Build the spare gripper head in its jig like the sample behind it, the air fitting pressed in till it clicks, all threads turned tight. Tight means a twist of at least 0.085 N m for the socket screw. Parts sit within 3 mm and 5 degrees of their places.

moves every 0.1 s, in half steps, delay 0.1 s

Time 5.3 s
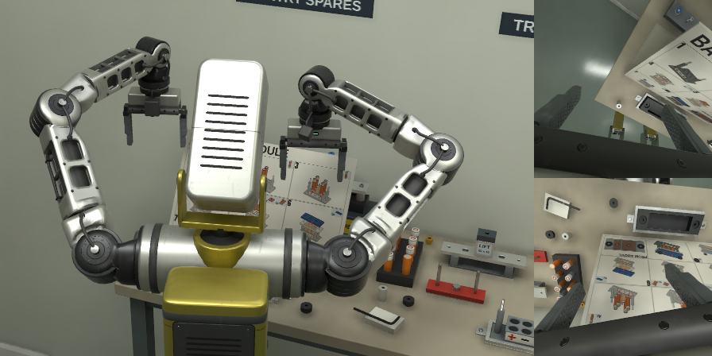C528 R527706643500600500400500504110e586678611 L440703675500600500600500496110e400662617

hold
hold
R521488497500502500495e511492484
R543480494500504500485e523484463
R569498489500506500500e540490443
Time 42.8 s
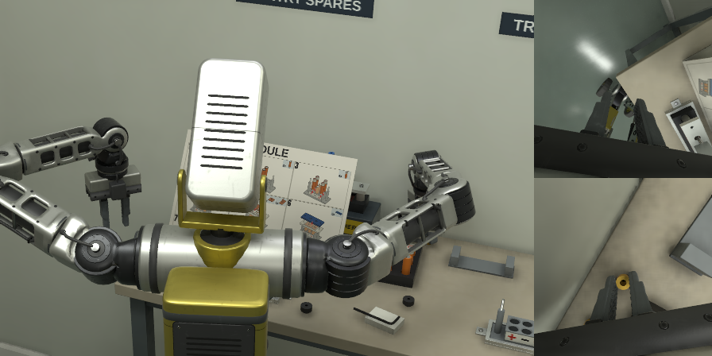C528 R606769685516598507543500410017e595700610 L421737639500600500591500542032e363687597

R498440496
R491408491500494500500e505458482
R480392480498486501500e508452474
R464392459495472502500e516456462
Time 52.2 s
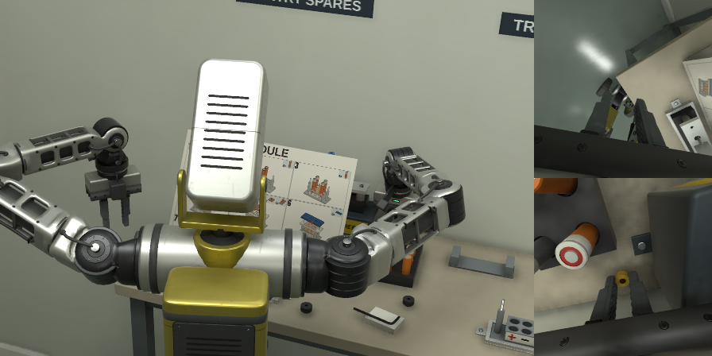C528 R586767694506598516406500534018e593703614 L421737639500600500591500542032e363687597

R499410478500504500500
R498396457498508501500
R499402428498512501500
R496424403498518501500
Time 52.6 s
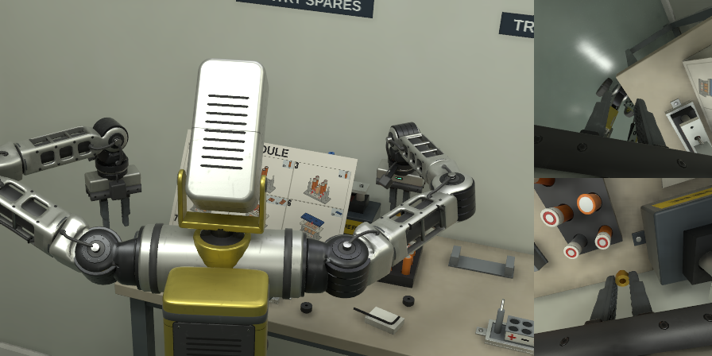C528 R586748687506598516408500538018e596697609 L421737639500600500591500542032e363687597

R497448385496520502500e548488413
R493468376495522504500
R481482375495528504500
R467488377496532502500
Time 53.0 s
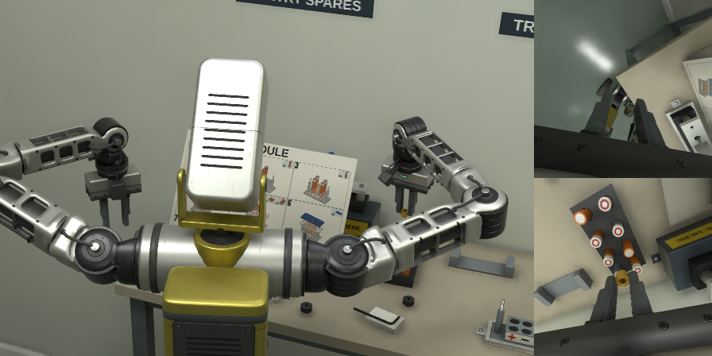C528 R584738661507599514415499553018e606695590 L421737639500600500591500542032e363686597

R440486391496538502500
R414484411495544502500
R394484436495546502500e487468525
R382484456496548502500
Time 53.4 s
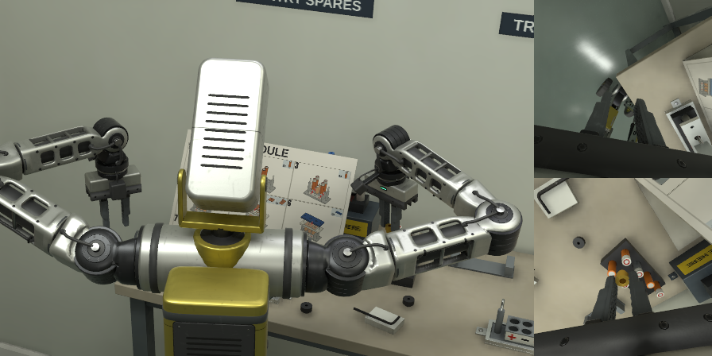C528 R569735640510599510434499576018e610697580 L421737639500600500591500542032e363686597

R375482475496548502500
R372484487496546502500
R369486497498544501500e424428589
R370484503500542500500
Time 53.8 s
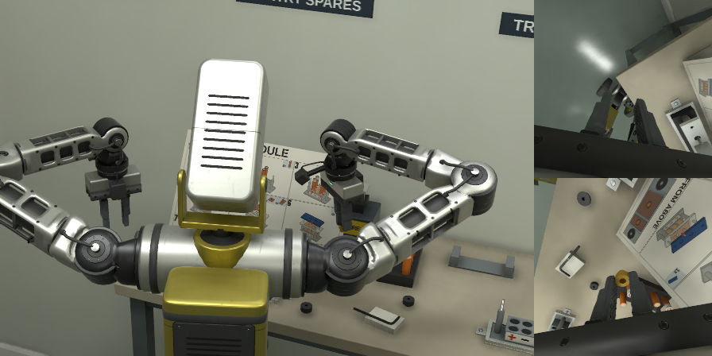C528 R543731635513599504465501594018e601685596 L421737639500600500591500542032e363687597

R370484508500542500500
R370486512498542501500
R371488512500540500500e384456559
R377494509500540500500e383464546
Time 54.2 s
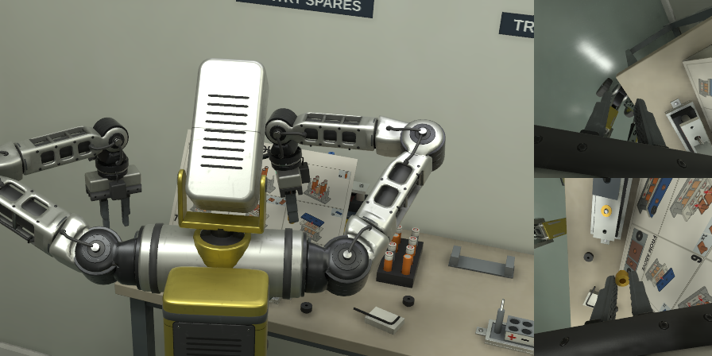C528 R515727637515599499495501600018e578672613 L421737639500600500591500542032e363687597

R386504509500538500500e389478536
R395518510501534497500
R409532508501528497500
R425544505500524500500
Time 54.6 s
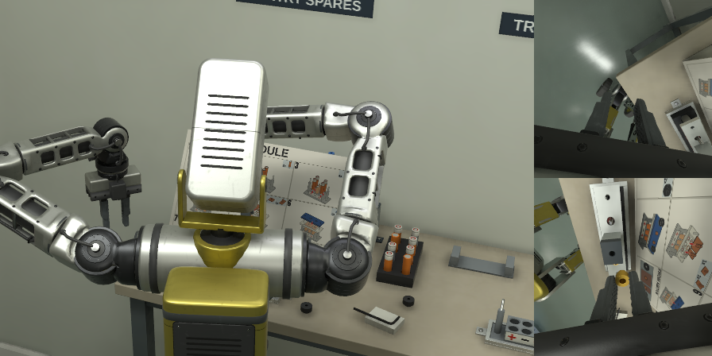C528 R491729638517599496522500598018e554666622 L421737639500600500591500542032e363687597

R445554505500518500500
R465560505502510499500
R479558503501506502500
R489550500
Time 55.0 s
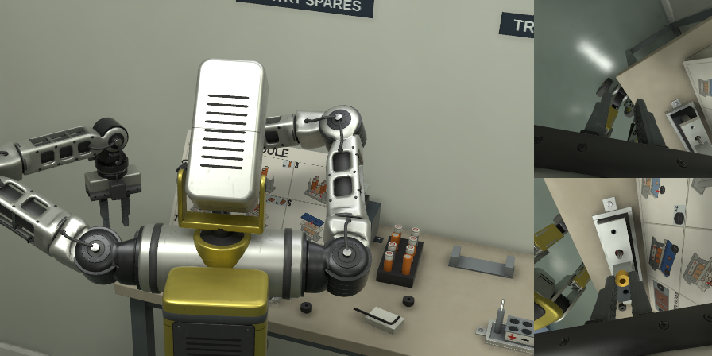C528 R481741639517598494533500594018e541671626 L421737639500600500591500542032e363687597

R497534499
R500520500
hold
R500502500
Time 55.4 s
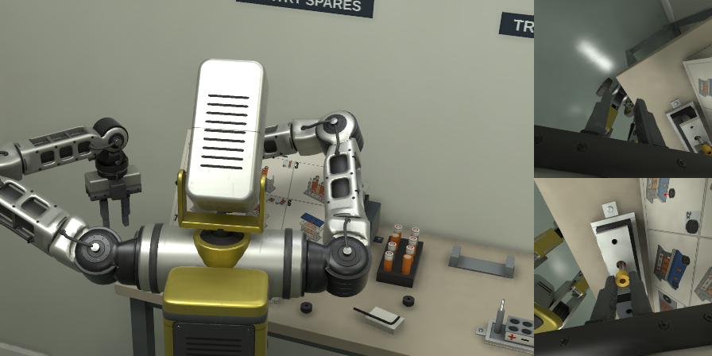C528 R480748639516599494534500594018e539674629 L421737639500600500591500542032e363687597

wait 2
R500506500
R500512500
R499518498
R499522498
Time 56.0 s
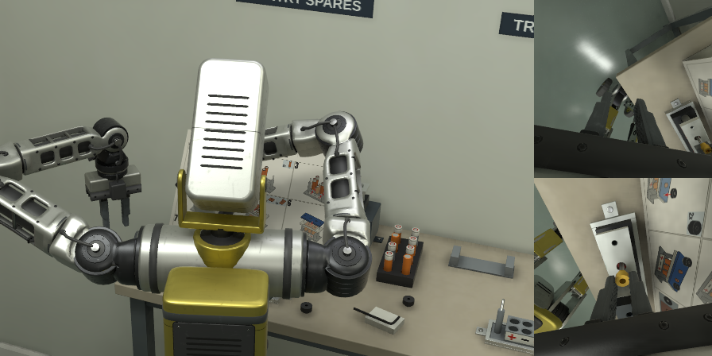C528 R480749639516599494534500594018e539675629 L421737639500600500591500542032e363687597

R500524500
R500524500e492504501
R500518500e492502501
R500510500
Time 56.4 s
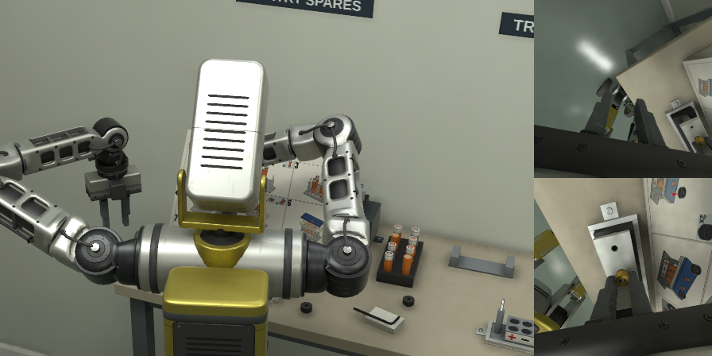C528 R480754639516598494534500594018e538677630 L421737639500600500591500542032e363687597

hold
hold
R500502500500500500514
hold
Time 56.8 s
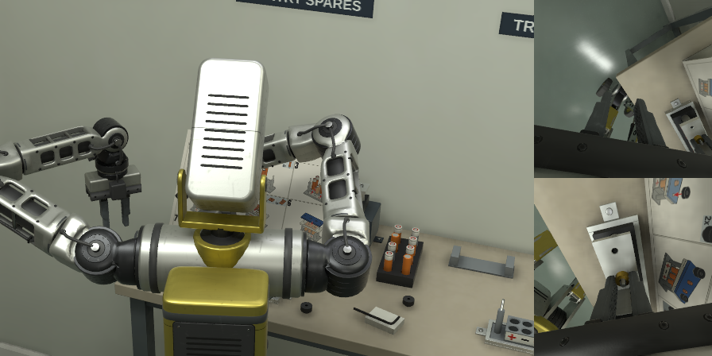C528 R480755639516599494534500594018e538677630 L421737639500600500591500542032e363687597

hold
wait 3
R500496500 L500496500
R500486500e497486499 L500486500e501482497
R500470500e497470499 L500472500e502466499
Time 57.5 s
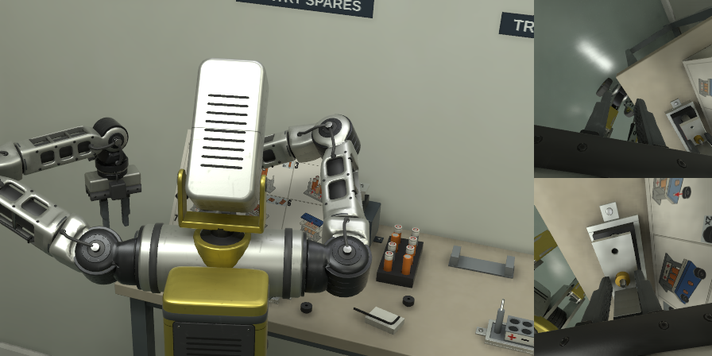C528 R480755639516599494534500594032e538677630 L421736639500600500591500542032e363687597

R500458500e498460501 L500460500e500460500
R500450500e500456500 L500450500e500456500
R500450500e499456498 L500448500e502454499
R500458500e497460499 L500458500e500460500
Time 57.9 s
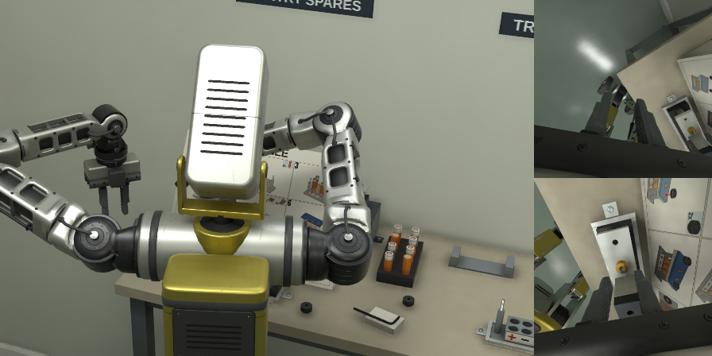C528 R480746639516599494534500594032e538669630 L421728639500600500591500543032e363678596

R500464500e498462501 L500464500e500462500
R500462500e498462501 L500462500e500460500
R500462500e498462501 L500460500e500460500
R500462500e498462501 L500460500e500462500
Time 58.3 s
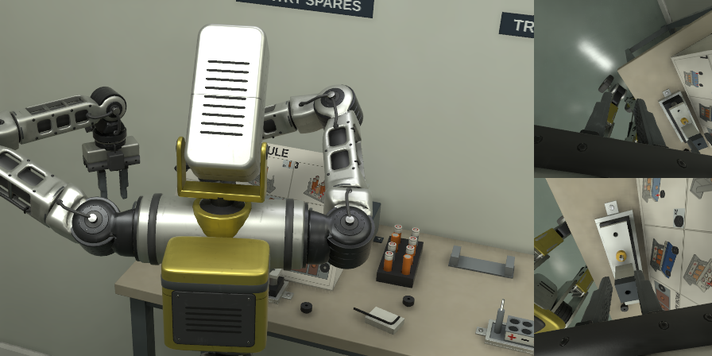C528 R480737639516599494534500594032e538660630 L421718639500600500591500542032e363669596

R500462500e498462501 L500464500e500462500
R500460500e500462500 L500462500e500462500
R500466500e498464501 L500466500e500464500
R500478500e497468503 L500476500e498466501
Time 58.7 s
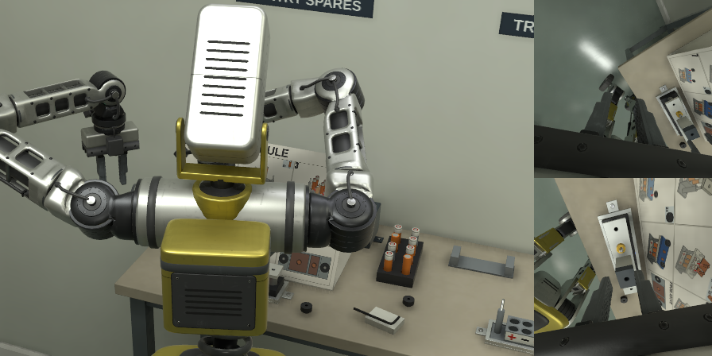C528 R480728639516599494534500594032e538651630 L421710639500600500591500542032e363660596

R500492500e497484503
Re498498501
hold
R500496500
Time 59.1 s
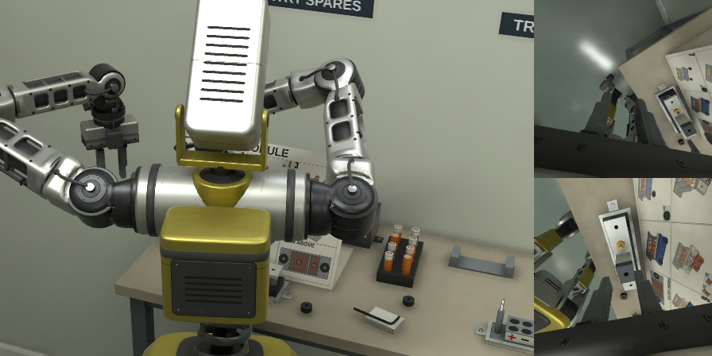C528 R480726639516598494534500594032e537647630 L421707639500600500591500542032e363656597

hold
B500500499
B499500496
B499500490
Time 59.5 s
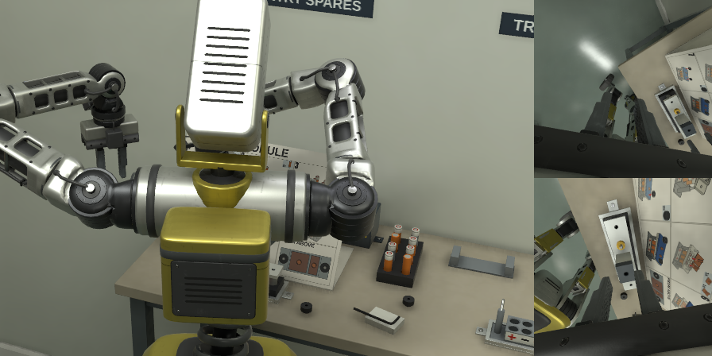C528 R480726639516599494534500594032e538647630 L421707639500600500591500542032e363656597

B498500484
B497500477
B496500470
R502500499 B495500464
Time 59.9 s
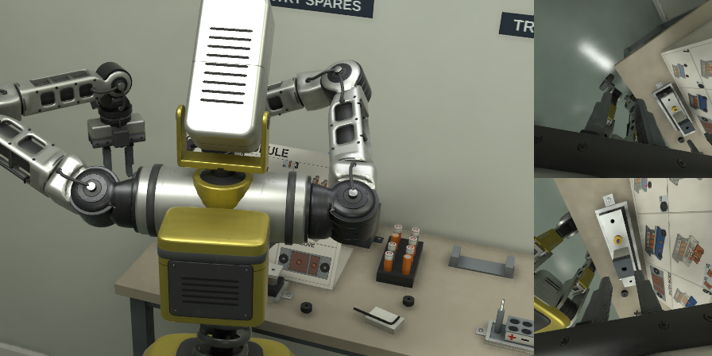C528 R484726638516599493538500592032e541647626 L425707641500600500592500538032e365656601

L503500501 B494500459
B494500453
B493501448
B492501443
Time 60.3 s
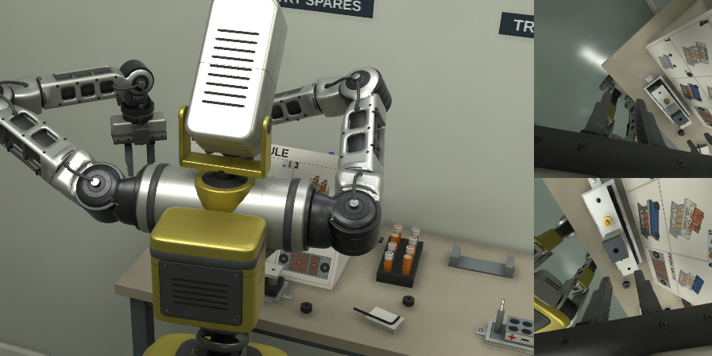C528 R495726635515599491550500587032e550647616 L437707646500600500597500526032e373656614

B492500438
B491500434
B491501430
R500500500499502498500 B490501426
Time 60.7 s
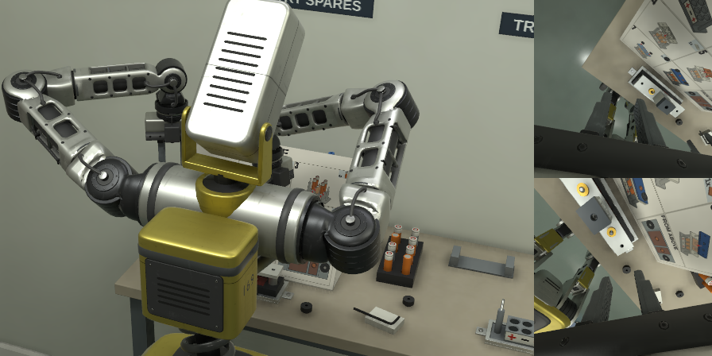C528 R510726628513599489565500576032e561647598 L455707649500600500600500507032e386656630

B490501424
R502500499500500500500 B489501422
B489501420
B489500418
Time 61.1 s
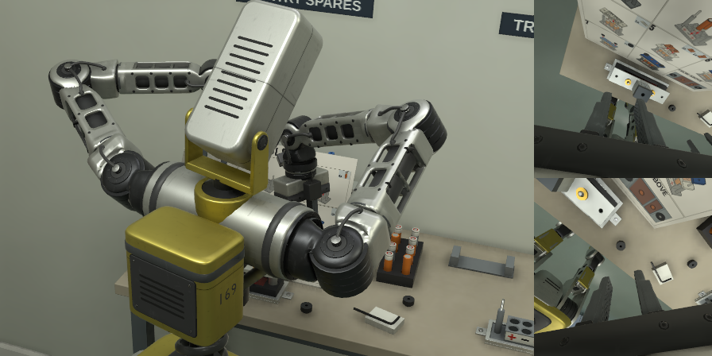C528 R526726615510598486581500558032e568647575 L477707648500600500599500484032e406656646

B489500417
L502500499 B489501417
B489501417
B489501418
